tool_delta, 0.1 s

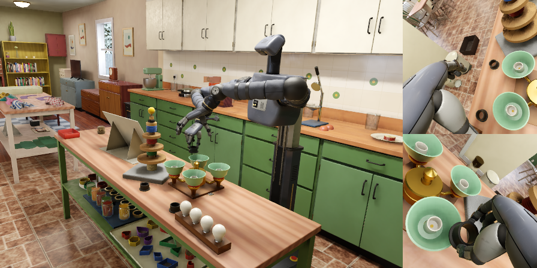R -26 499 1589, 0 100 0, -71 0 -70, 25, tips 15 19 124, 15 73 125, 6 45 63, -10 43 56, -22 41 51. L -20 346 1304, 0 100 0, 99 0 -15, 96, tips 15 22 117, 21 -116 118, 4 -117 119, -12 -117 116, -28 -112 97. Base. Camera 663, 1 26 97, 100 -3 0

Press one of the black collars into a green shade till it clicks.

R533505505499501485485t501515497i502484497m500500500r500500500l501500500 L500500500t501500500i500500500m500500500r500500500l500498498 B500500500
